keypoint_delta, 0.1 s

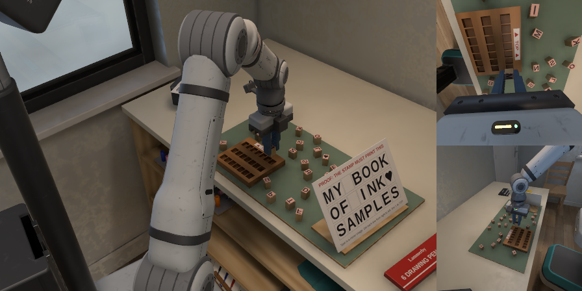R 78 796 983, 0 100 0, 78 0 63, 18. Camera 876, -5 62 78, 100 8 0

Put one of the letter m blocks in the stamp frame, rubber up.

R500504501515499510487499488
